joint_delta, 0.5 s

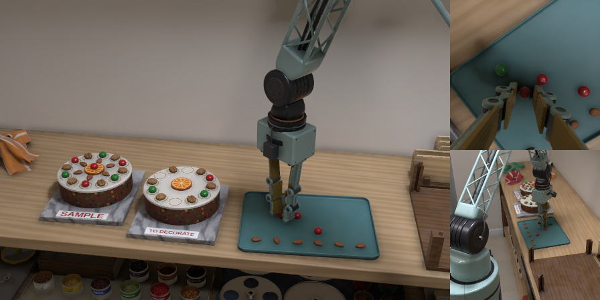R joints -50 42 115 -1 22 91, 474 531 30, 0 0 -100, -64 -77 0, 31. Torso joints 157. Camera -780 504 883, 87 12 -48, 13 -99 0

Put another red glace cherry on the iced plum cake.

R500500501500499500484
